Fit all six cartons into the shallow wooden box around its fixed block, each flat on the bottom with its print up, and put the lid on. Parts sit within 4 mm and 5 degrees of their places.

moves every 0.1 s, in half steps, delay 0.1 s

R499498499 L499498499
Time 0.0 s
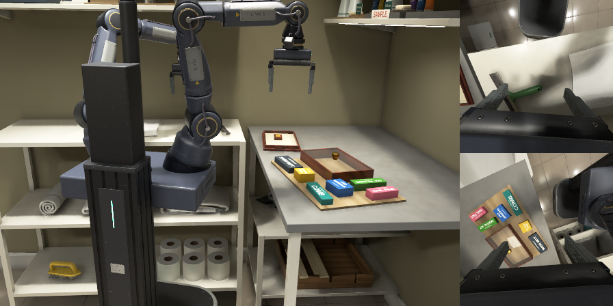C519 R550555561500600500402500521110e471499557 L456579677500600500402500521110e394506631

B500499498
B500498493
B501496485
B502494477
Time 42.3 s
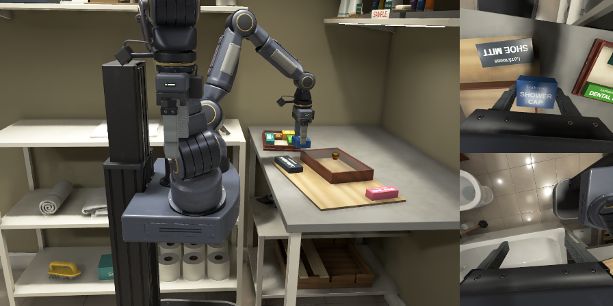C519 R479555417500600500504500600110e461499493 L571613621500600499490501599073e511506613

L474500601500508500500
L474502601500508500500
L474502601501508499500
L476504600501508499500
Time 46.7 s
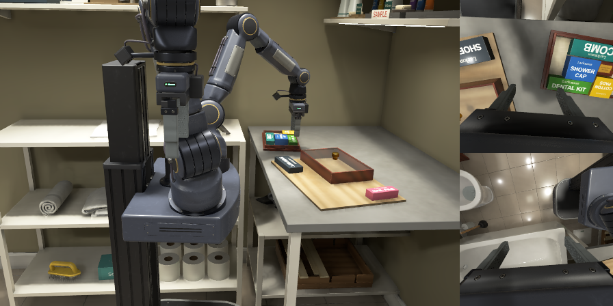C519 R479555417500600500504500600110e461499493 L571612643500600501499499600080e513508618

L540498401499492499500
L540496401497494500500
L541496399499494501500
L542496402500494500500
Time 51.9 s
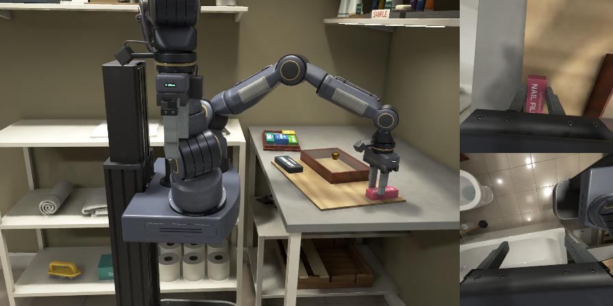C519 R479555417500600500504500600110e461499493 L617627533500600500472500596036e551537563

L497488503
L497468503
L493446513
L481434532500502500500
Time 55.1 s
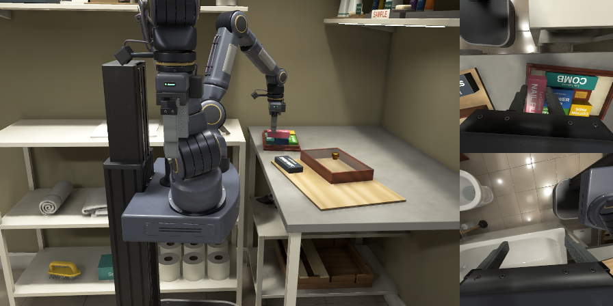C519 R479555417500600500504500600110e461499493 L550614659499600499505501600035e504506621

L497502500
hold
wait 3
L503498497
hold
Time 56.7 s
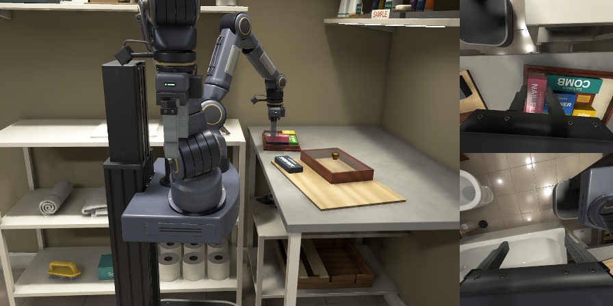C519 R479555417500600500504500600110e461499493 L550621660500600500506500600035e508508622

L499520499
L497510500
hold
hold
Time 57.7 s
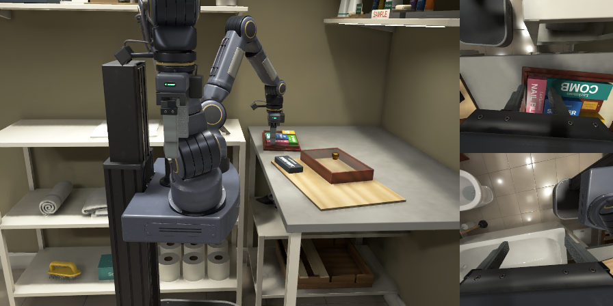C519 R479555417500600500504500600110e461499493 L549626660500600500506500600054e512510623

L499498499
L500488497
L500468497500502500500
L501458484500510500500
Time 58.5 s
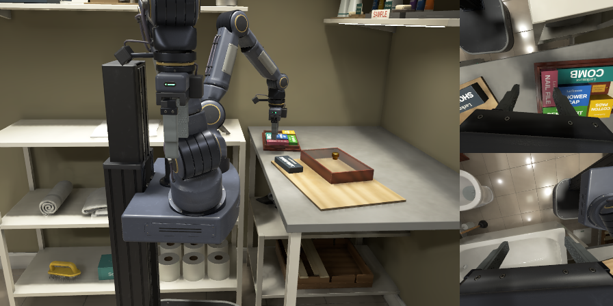C519 R479555417500600500504500600110e461499493 L551618652500600500521500598065e504506620

L510494436500538500500
L509496435500538500500
L509498435500538500500
L507498436499538499500
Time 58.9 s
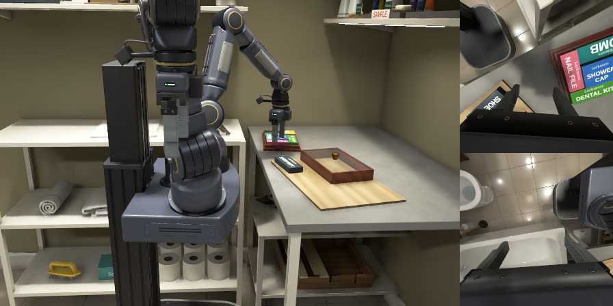C519 R479555417500600500504500600110e461499493 L553617636500600501551499586065e500504617

L509498435497538500500
L509498435499536501500
L509498435500536500500
L509498437500538500500
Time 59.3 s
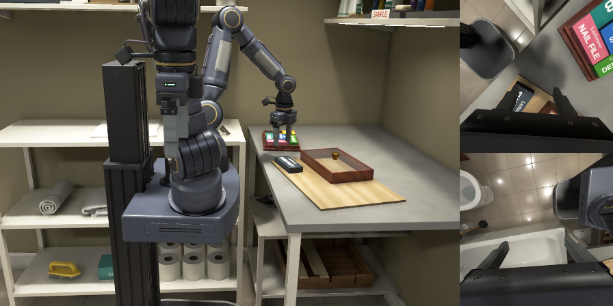C519 R479555417500600500504500600110e461499493 L555617622500600500574500568065e499503616

L509500437500538500500
L509502437500536500500
L508502439500536500500
L506504446497530500500
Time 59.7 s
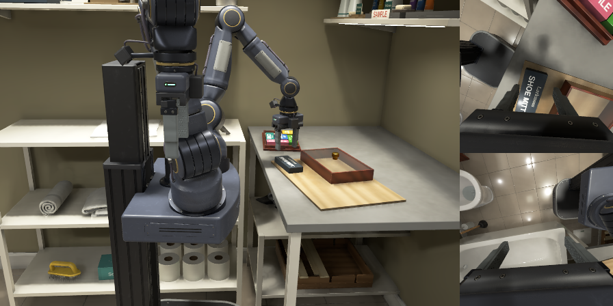C519 R479555417500600500504500600110e461499493 L557617608500600501590500544065e501503615

L505506459497524500500
L503506476500514500500
L501502490500506500500
hold
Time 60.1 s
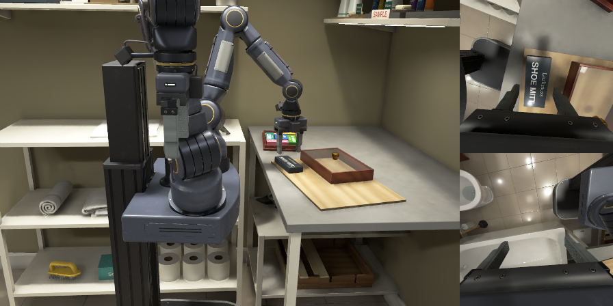C519 R479555417500600500504500600110e461499493 L558618600500600500595500530065e505504613

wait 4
L499500501
hold
hold
L499512501
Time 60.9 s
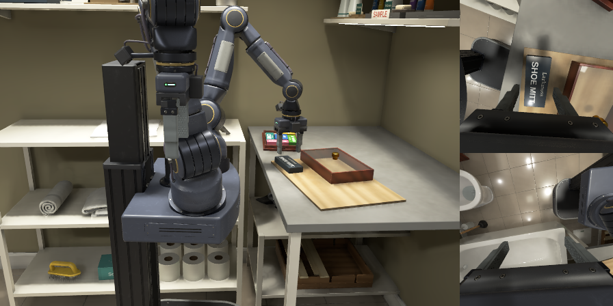C519 R479555417500600500504500600110e461499493 L558618600500600500596500529065e505504613

L497526503
L497530503
L499530501
L500528500
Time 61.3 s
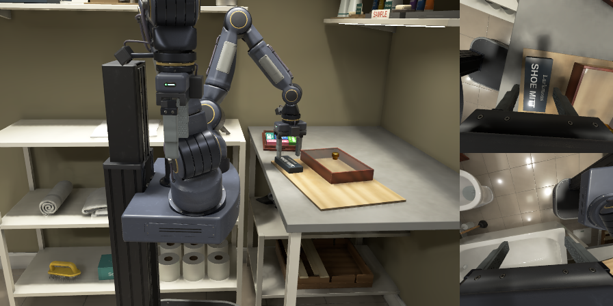C519 R479555417500600500504500600110e461499493 L558623601500600500596500529065e509505612

L499526501
L499514501
L499504499
hold
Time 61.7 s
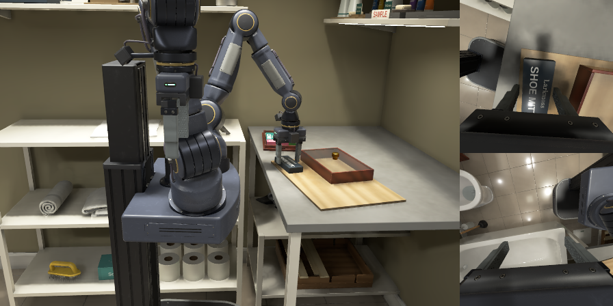C519 R479555417500600500504500600110e461499493 L558628601500600500596500529065e513506612

hold
L499498501501500499487
hold
hold
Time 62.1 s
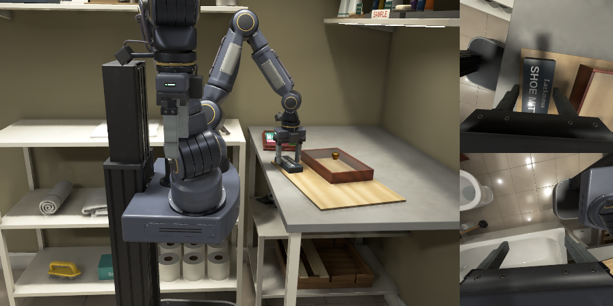C519 R479555417500600500504500600110e461499493 L558628601500600500596500530065e513506612

L500500500
hold
hold
L499496501
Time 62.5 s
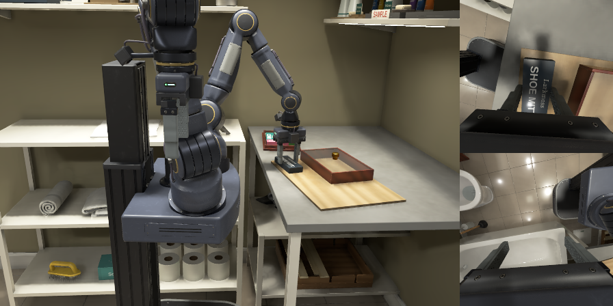C519 R479555417500600500504500600110e461499493 L558628601500600500596500530054e513506612

L499478504
L499458513500496500500
L500448538500488500500
L501450566500478500500
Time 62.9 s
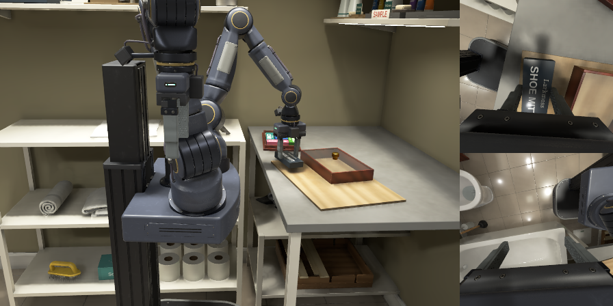C519 R479555417500600500504500600110e461499493 L558622603500600500595500532054e509505613

L501462588499470501500
L501476599499466501500
L501488602500466500500
L503494603501466499500
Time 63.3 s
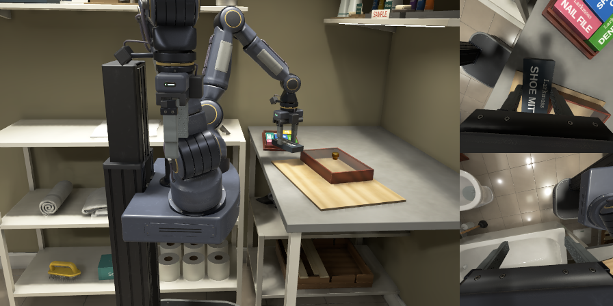C519 R479555417500600500504500600110e461499493 L558615622500600499585500552054e501504616

L501496605500466500500
L501498605501464501500
L501498602501466501500
L501496602501466499500
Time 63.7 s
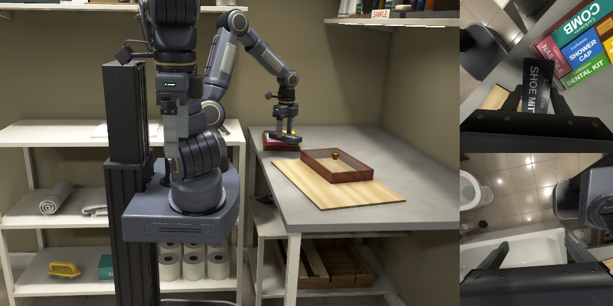C519 R479555417500600500504500600110e461499493 L559614645500600500568501573054e504506619

L502496600501466499500
L501498602500464500500
L501498602500466500500
L501498605501466499500e545534528
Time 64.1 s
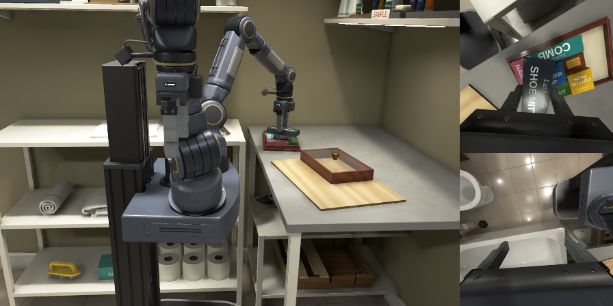C519 R479555417500600500504500600110e461499493 L560614665500600499550501587054e511510624

L503500603501466499500e545540531
L503502603501464501500
L501506596501466501500
L501508591501470499500
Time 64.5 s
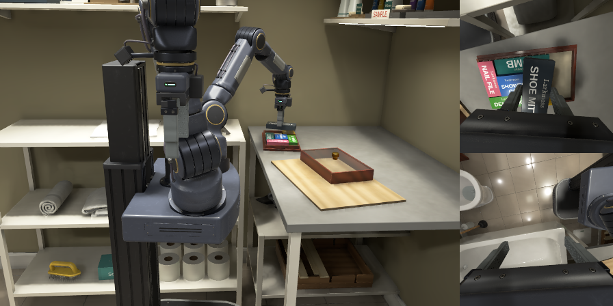C519 R479555417500600500504500600110e461499493 L561614688500600499525501597054e521519631

L501512569501476499500
L500514547501484499500
L500508524501492499500
hold
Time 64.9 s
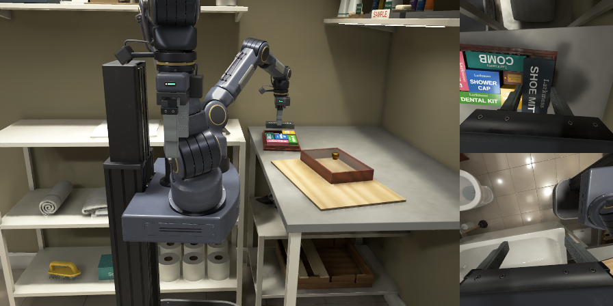C519 R479555417500600500504500600110e461499493 L561617704500600500507500600054e526530640

hold
hold
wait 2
L499496499
hold
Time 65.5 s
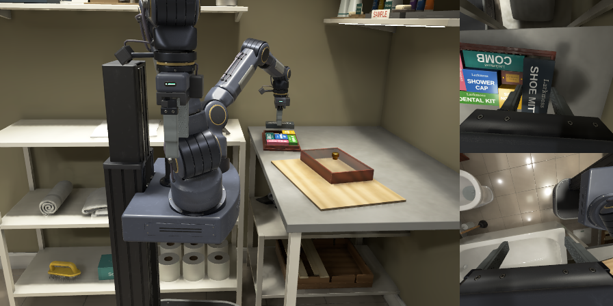C519 R479555417500600500504500600110e461499493 L561617705500600500506500600054e526530640

hold
hold
L498510496
L498524496
L498536496
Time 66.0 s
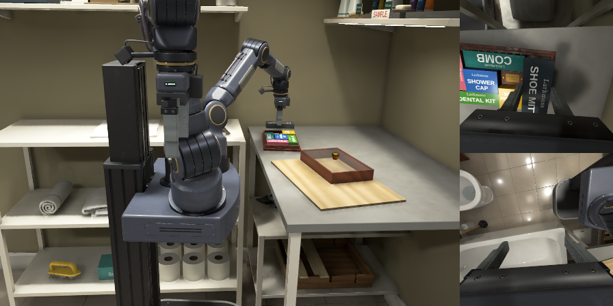C519 R479555417500600500504500600110e461499493 L561618704500600500506500600054e526530640

L499538499
L499530499
L499520499
L499510499
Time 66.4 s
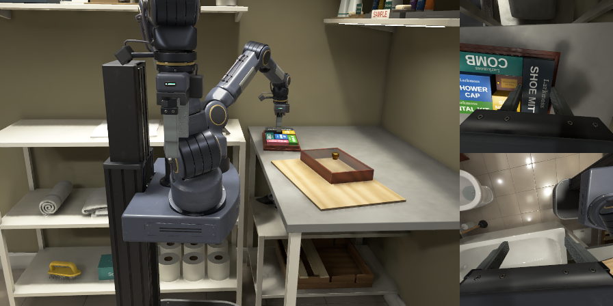C519 R479555417500600500504500600110e461499493 L561626704500600500506500600054e527533642

L499502499
hold
hold
L500498497500500500507
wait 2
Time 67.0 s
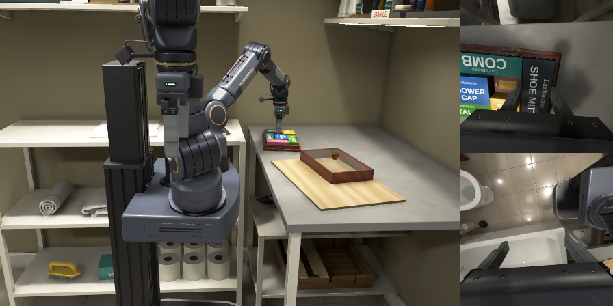C519 R479555417500600500504500600110e461499493 L561627704500600500506500600054e528534642

hold
hold
hold
L499488499
L499466499
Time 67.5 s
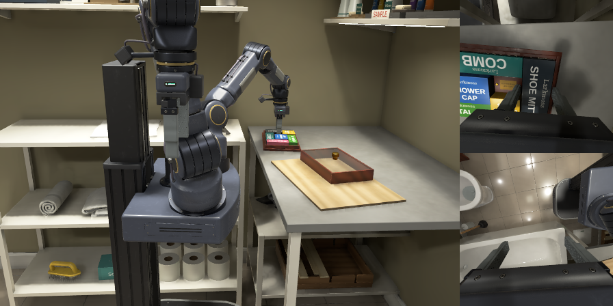C519 R479555417500600500504500600110e461499493 L561627704500600500506500600061e528534642

L506456479500498500500
L519462441500494500500
L528472414500492500500
L533480405500492500500
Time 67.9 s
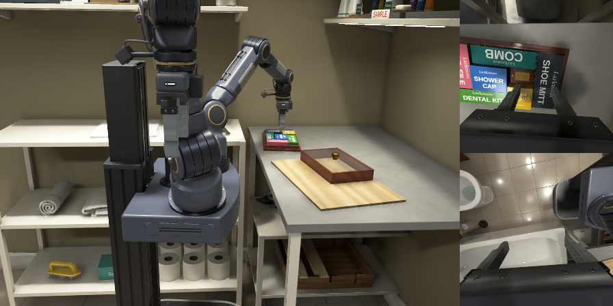C519 R479555417500600500504500600110e461499493 L563620698500600500504500600061e526528637

L534486401499494501500
L534488401499494501500
L533488402500492500500
L533490402500492500500
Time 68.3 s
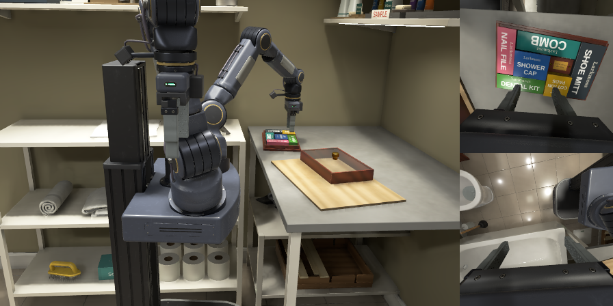C519 R479555417500600500504500600110e461499493 L572616675500600500498500600061e525519627

L533490402500492500500e502478453
L535490404500492500500
L534490401500494500500
L533490402499494499500
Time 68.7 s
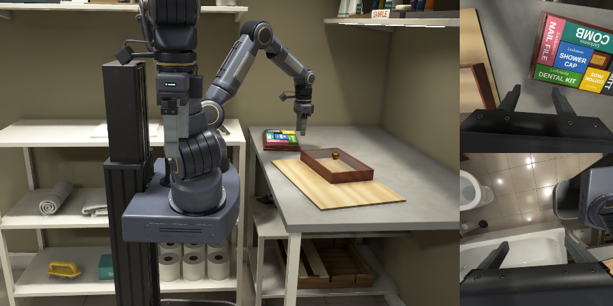C519 R479555417500600500504500600110e461499493 L579615653500600501492499600061e525514616

L533490402497492500500
L533490402499492501500
L534490401500492500500
L533490405500492500500
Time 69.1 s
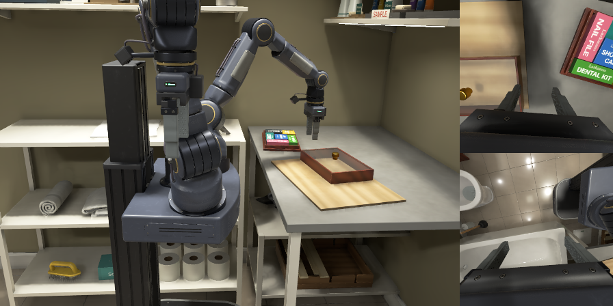C519 R479555417500600500504500600110e461499493 L587613632500600500486500599061e526511608

L535492404500494500500
L535492404499494499500
L532494404499492499500
L530496408500492500500e519506450
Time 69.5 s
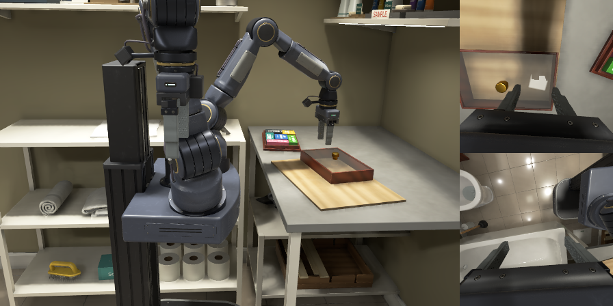C519 R479555417500600500504500600110e461499493 L594611610500600500480500598061e528511599

L527500421500494500500e521510454
L520504440
L510504466499498499500
L504502487
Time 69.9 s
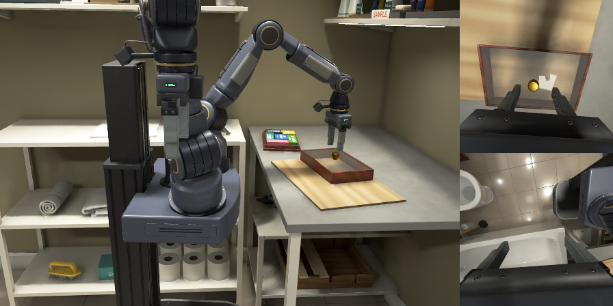C519 R479555417500600500504500600110e461499493 L600612595500600500477500597061e532513590

hold
hold
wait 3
L497498503
hold
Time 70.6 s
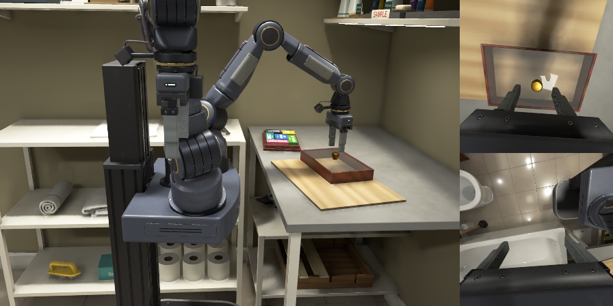C519 R479555417500600500504500600110e461499493 L600612594500600500476500597061e533513589

hold
hold
L499510501
L499522501501498501500
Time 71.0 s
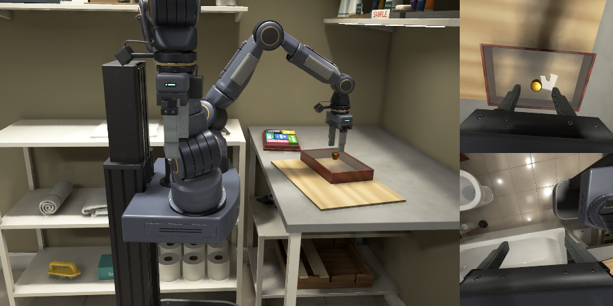C519 R479555417500600500504500600110e461499493 L600612594500600500476500597061e533513589

L499530501
L499532501
L497528500
L499518501
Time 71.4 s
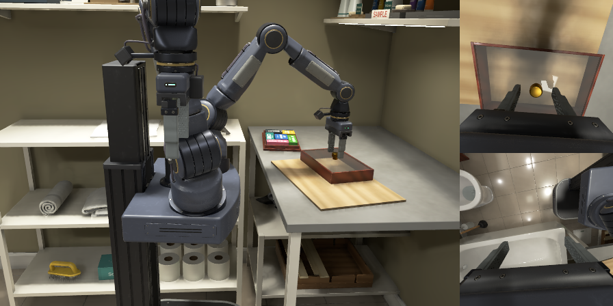C519 R479555417500600500504500600110e461499493 L600619594499600501476499597061e536515588

L499508501
hold
hold
hold
L497498500499500499460
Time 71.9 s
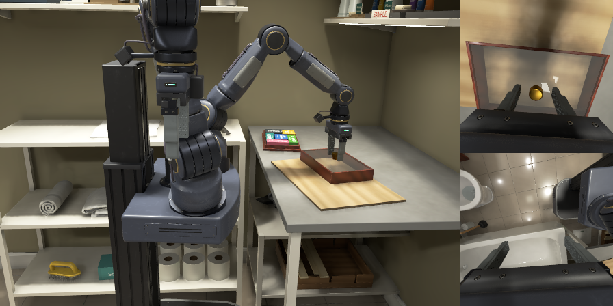C519 R479555417500600500504500600110e461499493 L600621594500600501476499597061e537516588

L497498500499500499460
L497498500500500500460
hold
hold
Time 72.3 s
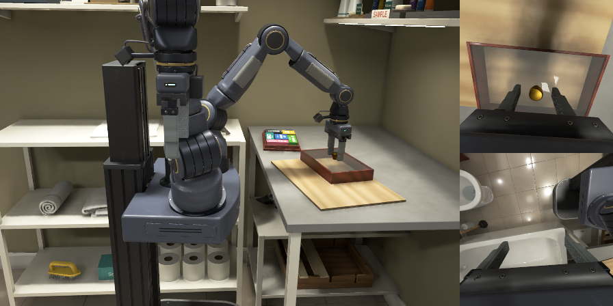C519 R479555417500600500504500600110e461499493 L600620594500600500476500597060e537516589

L499500501500500500460
L499500501500500500469
hold
hold
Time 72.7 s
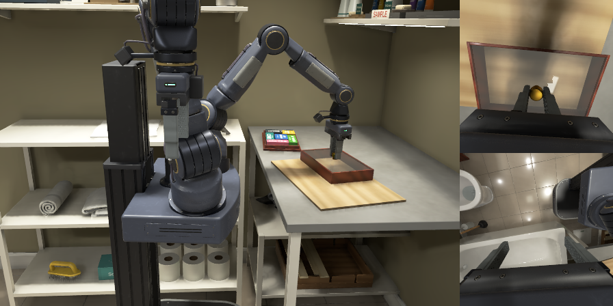C519 R479555417500600500504500600110e461499493 L600620594500600500476500597025e537516588

hold
L497490506
L493470513
L483454533500504500500
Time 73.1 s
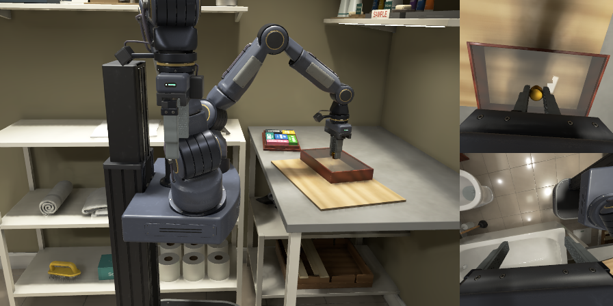C519 R479555417500600500504500600110e461499493 L600619595499600500476500597025e536516589

L471452561500506500500
L462462582500508500500
L458474592500508500500
L457484594500508500500
